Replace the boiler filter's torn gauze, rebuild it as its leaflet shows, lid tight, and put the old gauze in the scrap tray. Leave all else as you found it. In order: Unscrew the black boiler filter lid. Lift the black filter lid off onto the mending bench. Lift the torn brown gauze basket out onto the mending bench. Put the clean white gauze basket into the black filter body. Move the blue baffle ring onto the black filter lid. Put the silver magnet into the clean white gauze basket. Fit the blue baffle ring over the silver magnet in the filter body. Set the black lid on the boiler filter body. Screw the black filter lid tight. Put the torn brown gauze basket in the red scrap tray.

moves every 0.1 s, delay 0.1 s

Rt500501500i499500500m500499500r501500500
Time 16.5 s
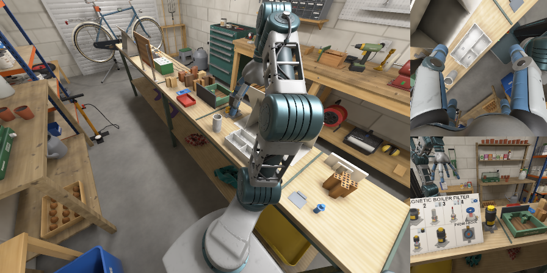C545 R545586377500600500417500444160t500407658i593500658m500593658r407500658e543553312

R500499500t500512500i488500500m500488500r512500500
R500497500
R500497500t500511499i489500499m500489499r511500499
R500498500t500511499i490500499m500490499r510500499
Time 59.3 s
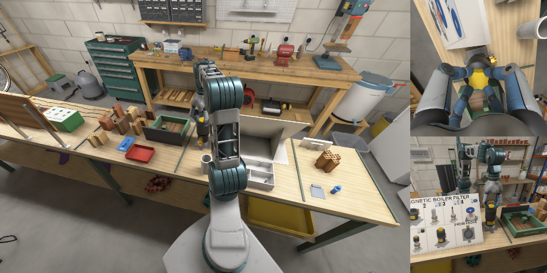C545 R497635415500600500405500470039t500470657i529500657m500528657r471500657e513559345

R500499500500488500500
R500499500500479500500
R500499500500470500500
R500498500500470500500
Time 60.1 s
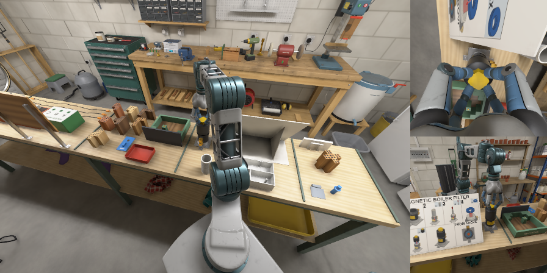C545 R498635415500600499422500438038t500471656i528500656m500528657r472500657e514559345

hold
R501501500
hold
hold
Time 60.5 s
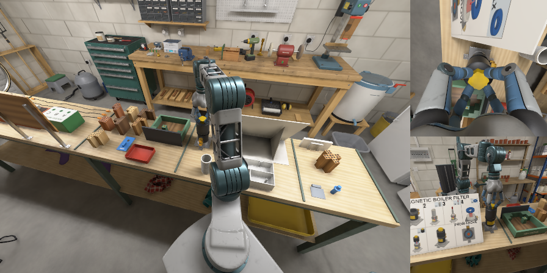C545 R497633415500600500424500435038t500471656i528500656m500528657r472500657e514559345

Rt500524489
R501500499
hold
hold
R500499500
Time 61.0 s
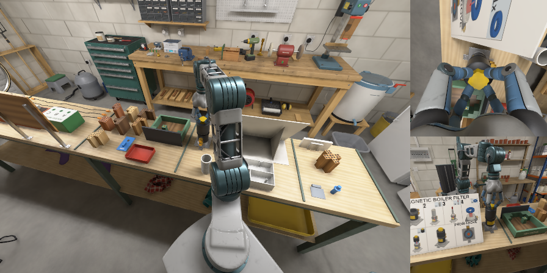C545 R498634415500600500424500435038t500471656i528500656m500528657r472500657e514559345

hold
R500500500
R500502500
R500504500
R500503500
hold
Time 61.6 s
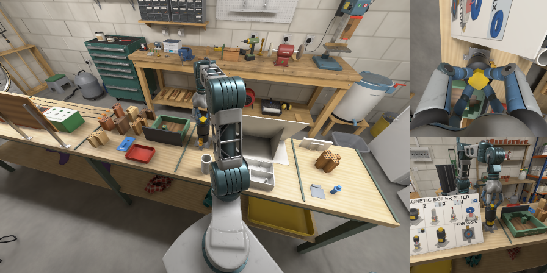C545 R498634415500600500424500435038t500471656i528500656m500528657r472500657e514559345

hold
Rt500518492i472500485m500471484r529500484
R500499500500501500500t500506498i490500496m500490496r511500496
Rt500499500i501500500m500501500r499500500
R500500499500502500500t500497500i503500500m500503500r497500500
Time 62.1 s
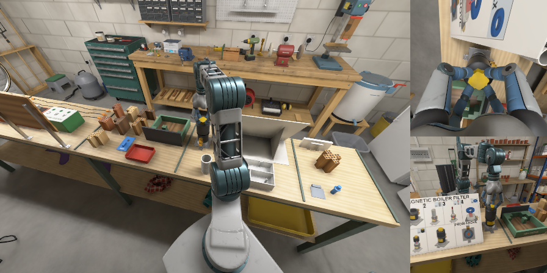C545 R497635415500600500424500435039t500470656i529500657m500529657r471500657e514559346

R500500499500508500500t500496500i504500500m500504500r496500500
R500500500500516500500
R500500500500528500500
R501500500500538500500i502500500m500503500r498500500
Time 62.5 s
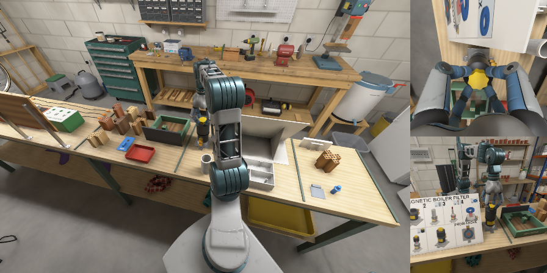C545 R497635415500600500414500449047t500466656i533500657m500533657r467500657e514559345

R500500500500543500500t500499500m500503500r497500500
R500500500500541500500t500498501i502500501
R500500500500526500500
R500500500500510500500m500501500
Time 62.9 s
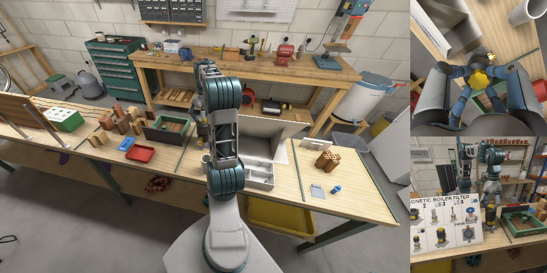C545 R498635415500600500400500504052t500465657i535500657m500536657r464500657e512559345

Ri501500500
hold
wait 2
Rt500504500i495500500m500496500r505500500
hold
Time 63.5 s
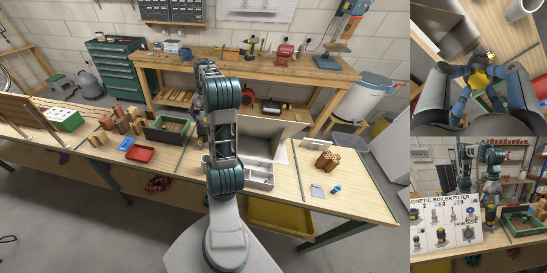C545 R498635415500600500400500508053t500464657i536500657m500536657r464500657e511559345

Rt500504500i495500500m500496500
Rt500504500i495500500m500496500r505500500
Rt500504500i495500500m500496500r502500500
Rt500499500i499500500m500495500r499500500
